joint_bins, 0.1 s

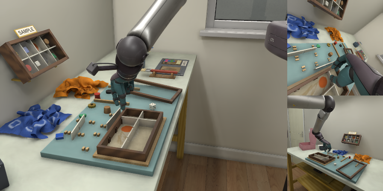R joints 42 85 57 88 66 -83 -50, 565 -150 929, -6 -5 -100, 22 -97 3, 18, tips 15 30 124, 24 64 125, 6 63 125, -10 40 66, -21 39 60. Torso joints 878. Base. Camera 603 631 1309, -13 -90 -41, -99 14 -1

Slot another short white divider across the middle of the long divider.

130 127 126 125 120 147 109 49 128 128 128 128 128 128 128 128 128 128 128 128 128 128 128 128 128 128 128
